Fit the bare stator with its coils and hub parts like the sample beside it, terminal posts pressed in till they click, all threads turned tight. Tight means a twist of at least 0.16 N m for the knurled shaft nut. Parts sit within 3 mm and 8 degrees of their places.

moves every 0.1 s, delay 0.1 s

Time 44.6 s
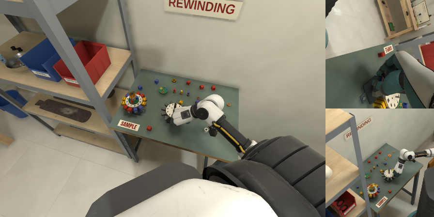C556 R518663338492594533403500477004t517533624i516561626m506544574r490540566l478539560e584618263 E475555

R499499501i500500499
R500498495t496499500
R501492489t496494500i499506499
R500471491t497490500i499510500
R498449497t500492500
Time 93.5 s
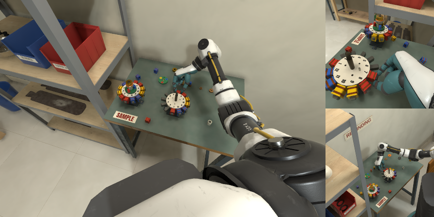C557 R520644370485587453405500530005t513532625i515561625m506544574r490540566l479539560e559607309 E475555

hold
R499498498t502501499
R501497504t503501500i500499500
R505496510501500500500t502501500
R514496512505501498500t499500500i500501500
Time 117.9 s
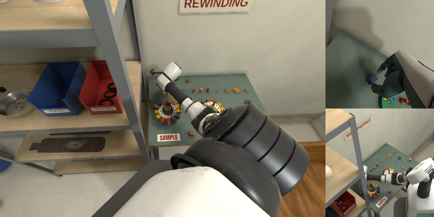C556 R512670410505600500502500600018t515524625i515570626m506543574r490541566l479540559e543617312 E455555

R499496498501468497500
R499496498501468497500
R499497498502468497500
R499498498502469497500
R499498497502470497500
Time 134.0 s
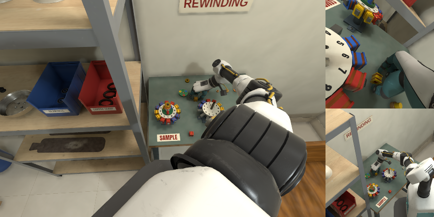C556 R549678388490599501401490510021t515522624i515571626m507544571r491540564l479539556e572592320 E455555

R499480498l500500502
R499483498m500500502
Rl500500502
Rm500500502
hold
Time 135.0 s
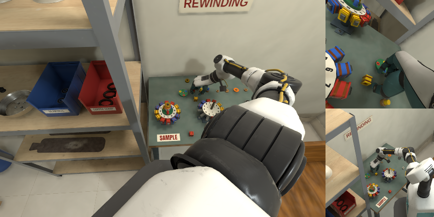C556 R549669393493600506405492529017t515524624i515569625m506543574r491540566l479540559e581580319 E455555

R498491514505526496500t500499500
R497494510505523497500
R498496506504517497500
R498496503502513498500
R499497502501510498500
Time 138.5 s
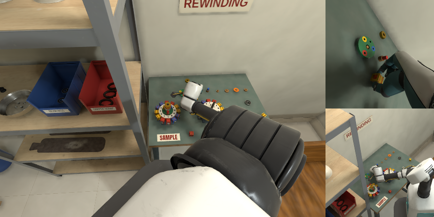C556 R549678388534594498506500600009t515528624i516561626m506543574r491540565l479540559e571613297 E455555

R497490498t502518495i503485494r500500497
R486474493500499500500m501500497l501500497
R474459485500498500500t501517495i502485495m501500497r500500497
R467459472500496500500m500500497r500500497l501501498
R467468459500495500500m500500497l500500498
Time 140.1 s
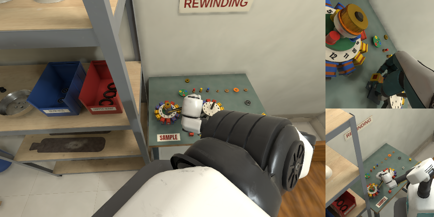C556 R538663356534594502495499600008t515530624i516560625m507545563r490542557l478542551e588602284 E455555

R505499501501503499500
R508499501501503499500
R508500501
R508500500t501508498i501492498
R508499500t500499500i500499500
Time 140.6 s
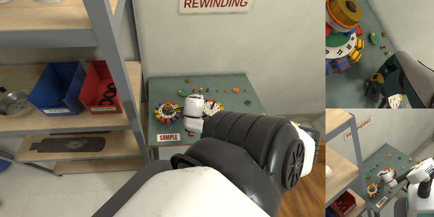C556 R542663357535594502498499600008t515530624i516560625m507545563r490542556l478542551e591597288 E455555

R505499500t500498500i500502500
R502499500t500496500i500504500
Rt500495500i500508500m500500502r500499502l500499501
R497499499i499508500m500498506r500497503l501497503
R493499499t500499500i499505500m500499504r500499506l500498505
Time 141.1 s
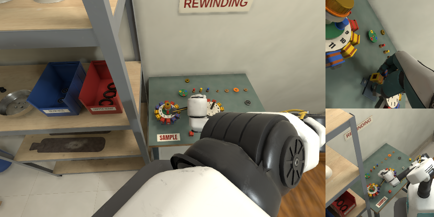C556 R544663357535594502498499600016t515525624i515567626m507545564r490541557l478541551e593592290 E455555

R490498499500499500500i500501500m500500506
R488498499499498500500t500506500i500494500m499500507r500501507l500500506
R487499500499498501500t500505500r500500505
R490499500499498501500i500494500
R494499500t500503501i500495500m500500501
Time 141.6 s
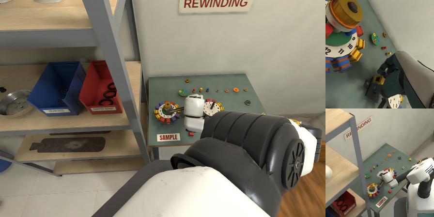C556 R540663357534594502496500600011t515528624i515565626m506543574r490540566l478539559e589600286 E455555

Rt500503501
R499499500t500504500
R501499500t501505499i501495499r500500499
R501499500t500502500i500500499r499500500
R503499500i500501500r499500500
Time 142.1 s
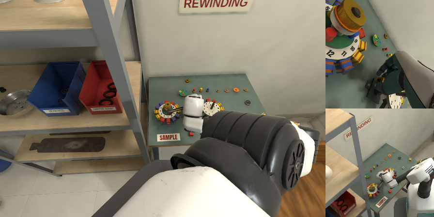C556 R540663357534594502495500600003t515533624i516559625m506544574r490540566l478539559e590599287 E455555

R506499500t500499500r500500501
R509499500
R511499501r501500500
R508499501
R503499500
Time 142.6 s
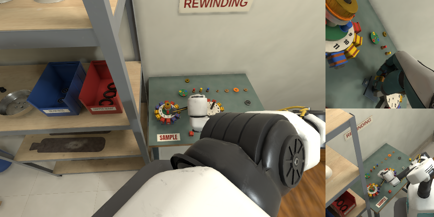C556 R544663357534594502495500600004t515533624i516561626m506544574r490540567l478539560e595587294 E455555

hold
Rt498501500
Rt497501500i500499500
R496499500
R489498499t496500500
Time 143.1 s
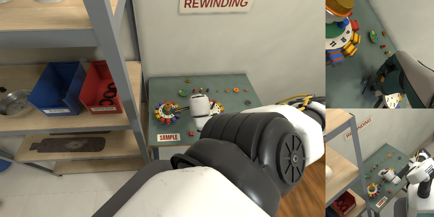C556 R545663357534594502494500600005t517533625i516561626m506544574r491540566l478539560e595584296 E455555

R487492498t497490499i499509499
R490483497t499490500
R489476494501500499500t501492500i499508500
R484473487503500498500
R482475484504499498500
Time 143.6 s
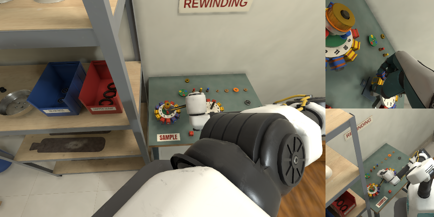C556 R540657356534594503494499600017t514524624i515569625m506544574r491540566l478539560e594583299 E455555

R483484484504499499500t501500500
R484491486503500499500
R485495487503500499500
R486497489503499498500
R490499492
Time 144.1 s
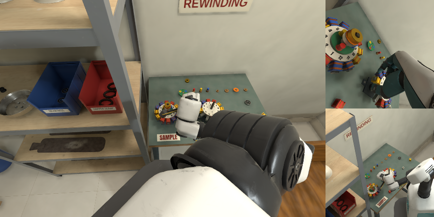C556 R532649348536593509493493600018t515524624i515570626m506544574r491540566l478539560e581612273 E455555

hold
hold
hold
hold
hold
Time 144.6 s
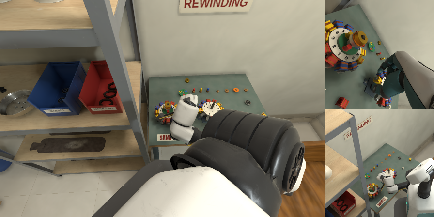C556 R531649346537592510493492599018t515524624i515570626m506544574r491540566l478539560e579615270 E455555

hold
R497499500
hold
hold
hold
B500500495
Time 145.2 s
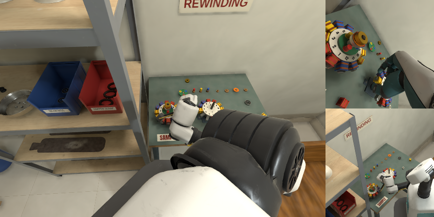C556 R530649346537592510493492599018t515524624i515570626m506544574r491540566l478539560e578615270 E455555

R498499500 B500500483
B500500468
B499500454
B499500443
B499501435
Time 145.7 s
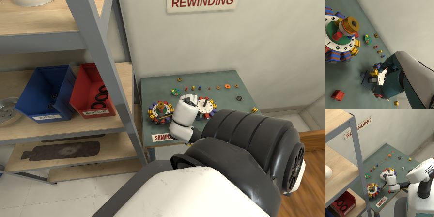C556 R530649346537592510493492599018t515524624i515570626m506544574r491540566l478539560e578615270 E455555

B499501430
B499500429
B499500432
B499500438
B499500446
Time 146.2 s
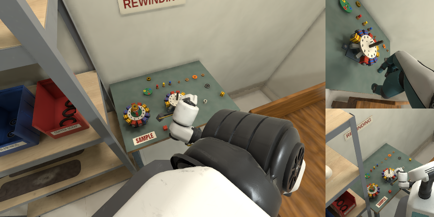C556 R530649346537592510493492599018t515524624i515570626m506544574r491540566l478539560e579615268 E455555

B500500457
B500501472
B500501488
hold
hold
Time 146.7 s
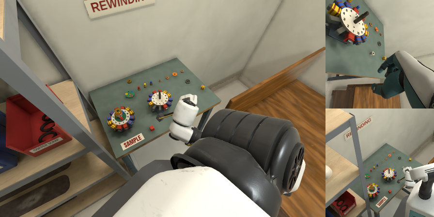C556 R530649347537592510493492599018t515524624i515570626m506544574r491540566l478539560e578615270 E455555

hold
hold
hold
R485499497499496505500
R470499495497492510500
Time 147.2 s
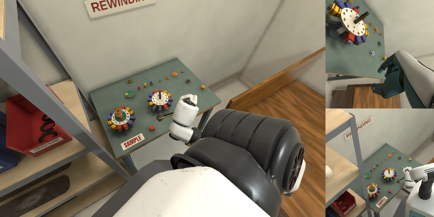C556 R530649346537593510492492599018t515524624i515570626m506544574r491540566l478539560e578616269 E455555

R456501493495488515500
R446505492493485519500
R442510491492484520500
R443516492491485520500
R447525493491486518500
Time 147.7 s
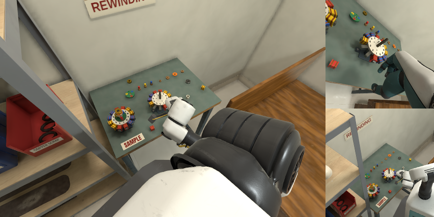C556 R507652343509599506473497596018t515524624i515570626m506544574r491540566l478539560e568622265 E455555

R453532494491488516500
R466535495493492511500
R481531497496496506500
R492519498499498503500
hold
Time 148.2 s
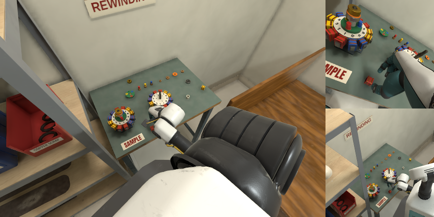C556 R486668340485599492456501590018t515524624i515570626m506544574r491540566l478539560e556628261 E455555

hold
hold
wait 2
R499499500
R500499500
hold
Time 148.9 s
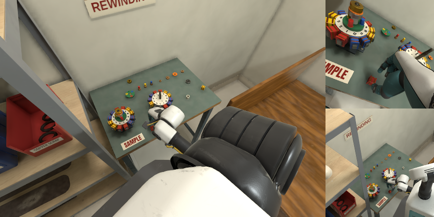C556 R486669340485599493456500590018t515524624i515570626m506544574r491540566l478539560e556628261 E455555

hold
hold
R496508499
R494516498499501500500t500501500i500498500
R494518498t501506499i501494499m500500499r500500499l501500499
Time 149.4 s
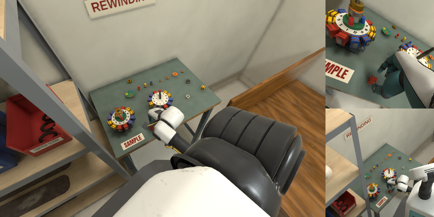C556 R485672340484598492456500590018t515524624i515570626m506544574r491540566l478539560e556628261 E455555

R496515499t500505500i500495500m500500501r499500500l501500500
R498511499t500504500i500495500m500500501
R499506500t500503500i500496500m500500501
Rt499503500i500495500
R499500500t500504500i501495500
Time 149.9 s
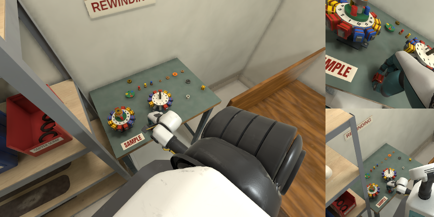C556 R484678339484598492457501590009t515529624i515563625m506543575r490540566l479539559e552629259 E455555

Rt500503499i500496499m500500499
Rt501509497i502490496m500500497r500500497l500500498
R499497499t501516495i502485494
R500490500500499500500t502517495m500500497l501500497
R502469504500492500500i502485495m500500497r500500497l501501497
